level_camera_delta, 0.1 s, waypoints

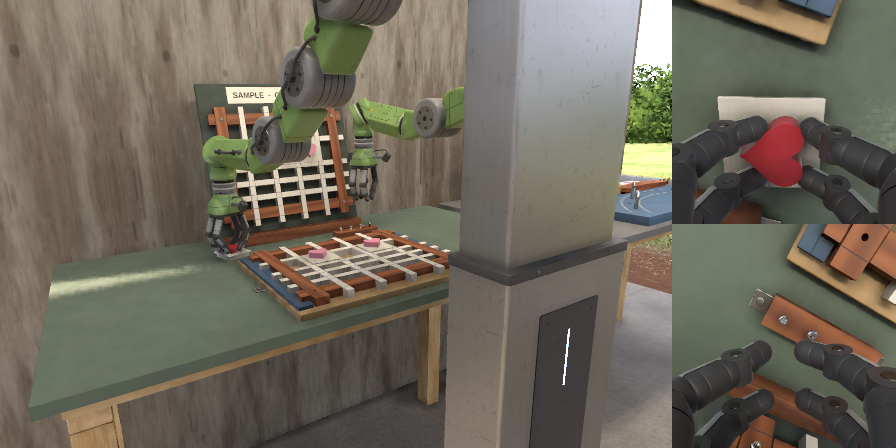R 81 245 1367, -1 100 0, -50 -1 -86, 14, tips 19 -15 147, 18 15 147, -18 15 147, -18 -15 147. L -303 337 1150, -1 100 0, -69 0 -72, 19, tips 18 17 146, 18 -18 146, -18 -18 146, -18 17 146. Base. Camera 1210, -1 24 97, 100 3 0

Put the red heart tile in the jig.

R499500500500500500501t500500500i500500500m500500500r500500500 L500486500500502499484t500489496i500516494m500513495r500485494 B500499500
